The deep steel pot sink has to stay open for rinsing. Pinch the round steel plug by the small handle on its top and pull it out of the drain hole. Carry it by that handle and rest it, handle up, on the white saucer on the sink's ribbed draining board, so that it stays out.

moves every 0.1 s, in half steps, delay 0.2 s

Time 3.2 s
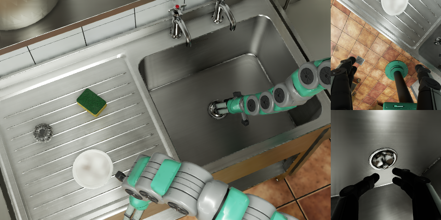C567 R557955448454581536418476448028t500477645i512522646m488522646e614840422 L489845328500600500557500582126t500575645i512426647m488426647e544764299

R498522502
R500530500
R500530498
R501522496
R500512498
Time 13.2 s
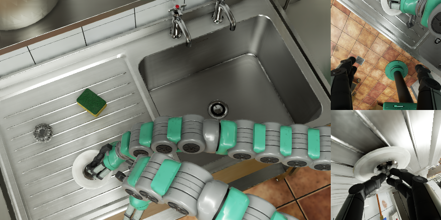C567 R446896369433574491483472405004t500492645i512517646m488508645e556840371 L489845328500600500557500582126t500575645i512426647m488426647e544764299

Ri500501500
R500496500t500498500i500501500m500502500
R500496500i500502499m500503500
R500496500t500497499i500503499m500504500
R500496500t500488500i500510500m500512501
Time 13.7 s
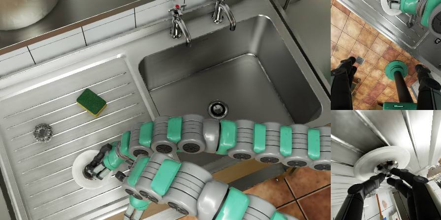C567 R446895369433574491483472405008t500489645i512520647m488510646e556840371 L489845328500600500557500582126t500575645i512426647m488426647e544764299

R500496500t500494500i500503500m500505501
R500490500t500491501i500506501m500508501
R502484500t500490500i500509500m500510500
R504470501t500485500i500515500m500515500
R510456502t500483500i500517500m500518500
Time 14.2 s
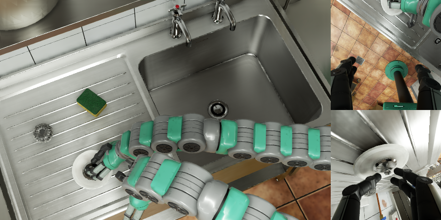C567 R446893368433574491483473405029t500478646i512528647m488520647e556838371 L489845328500600500557500582126t500575645i512426647m488426647e544764299

R520438504i500511500
R534432504i500504500
R546434505t500497500i500499500
R551438508i500497500
R544454506i500496500
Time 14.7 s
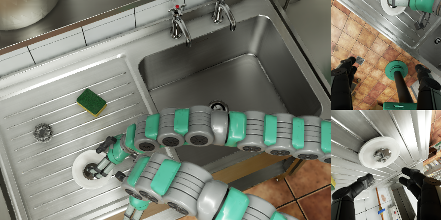C567 R453879370433574491482473405061t500462646i512542647m488538647e563820372 L489845328500600500557500582126t500575645i512426647m488426647e544764299

R529476506
R514492503
hold
hold
R500498500
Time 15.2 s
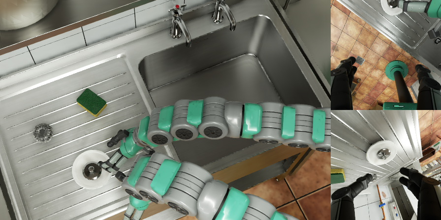C567 R460872371433574491482473405060t500461646i512539647m488538647e568809371 L489845328500600500557500582126t500575645i512426647m488426647e544764299

hold
hold
hold
hold
hold
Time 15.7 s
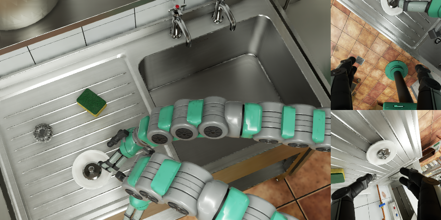C567 R460872371433574491483473405060t500461646i512538647m488538647e568809371 L489845328500600500557500582126t500575645i512426647m488426647e544764299

hold
hold
hold
hold
hold
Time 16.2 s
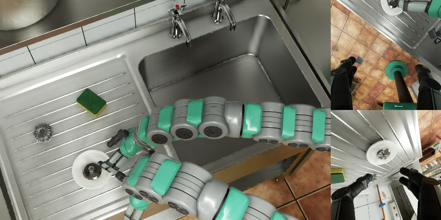C567 R460872371433574491483473405060t500461646i512538647m488538647e568809371 L489845328500600500557500582126t500575645i512426647m488426647e544764299

hold
hold
hold
hold
hold
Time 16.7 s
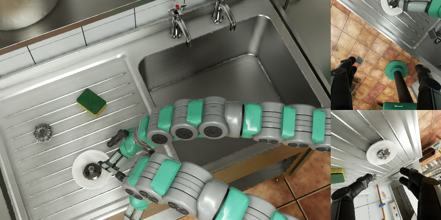C567 R460872371433574491483473405060t500461646i512538647m488538647e568809371 L489845328500600500557500582126t500575645i512426647m488426647e544764299

done
